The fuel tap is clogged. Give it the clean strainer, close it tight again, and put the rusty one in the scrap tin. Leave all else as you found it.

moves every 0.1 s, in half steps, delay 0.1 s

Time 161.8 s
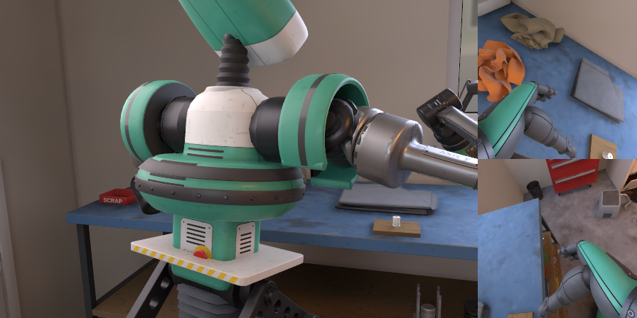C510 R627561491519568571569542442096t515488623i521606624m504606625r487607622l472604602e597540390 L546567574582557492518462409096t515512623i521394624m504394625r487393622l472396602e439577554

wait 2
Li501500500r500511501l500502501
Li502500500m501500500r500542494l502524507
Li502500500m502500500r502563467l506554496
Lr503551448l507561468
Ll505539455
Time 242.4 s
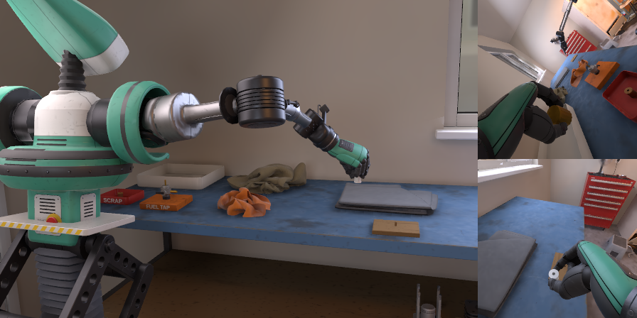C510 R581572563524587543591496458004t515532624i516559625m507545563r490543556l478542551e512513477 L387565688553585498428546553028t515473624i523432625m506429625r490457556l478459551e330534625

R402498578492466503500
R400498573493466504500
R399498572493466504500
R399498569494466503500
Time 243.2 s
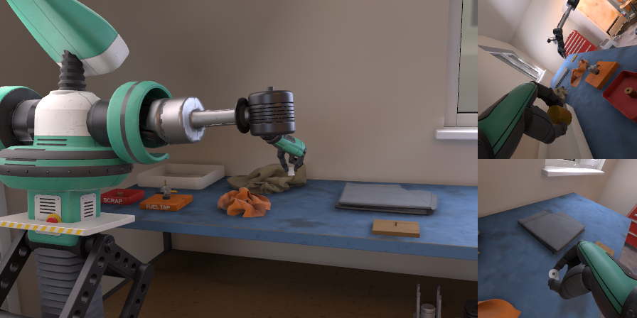C510 R541572592501592539600498503004t515532624i516559625m507545563r490543556l478542551e518519487 L387565688553585498428546553028t515473624i523432625m506429625r490457556l478459551e330534625

R393498558499466504500
R390498555502466504500
R390498553502466504500
R388500551503466506500e510528556
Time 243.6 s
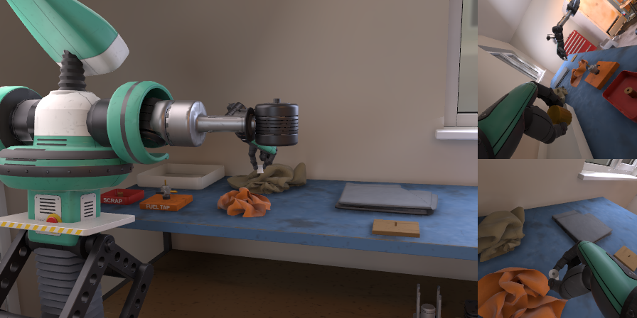C510 R514572606487592537595501530004t515532624i516559625m507545563r490543556l478542551e521526497 L387565688553585498428546553028t515473624i523432625m506429625r490457556l478459551e330534625

R387500550503466506500
R387498547506466506500
R385500543506468506500
R385500540507468507500 Lt504475491m501510496
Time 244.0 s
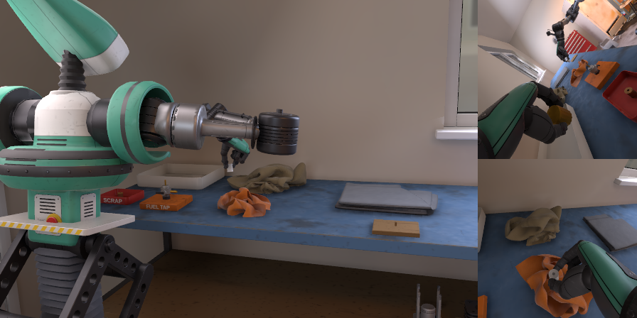C510 R490572616475590535585504552004t515532624i516559625m507545563r490543556l478542551e523533510 L387565688553585498428546553028t515473624i523432625m506429625r490457556l478459551e330534625

R384500539507468507500
R384500536509468505500
R382498534510468507500e481532570
R382502531510470507500e479526568
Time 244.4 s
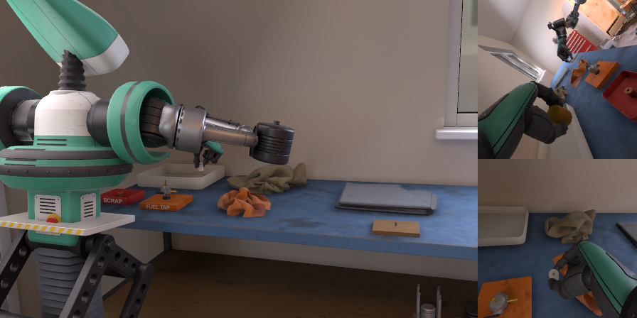C510 R465572624463587532571504571004t515532624i516559625m507545563r490543556l478542551e521541525 L387565688553585498428546553028t516473624i523432625m507429624r490457556l478459551e330534625

R386506530510472507500
R400514524510474507500
R421522519509480505500
R448530514507486504500
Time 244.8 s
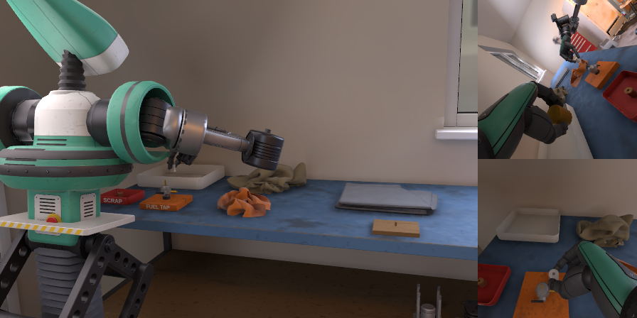C510 R442574630453583529555502583004t515532624i516559625m507545563r490543556l478542551e516547539 L387565688553585498428546553028t516473624i524432625m507429624r490457556l478459551e330534625

R473532508
R490526502
R497516500
R500508500
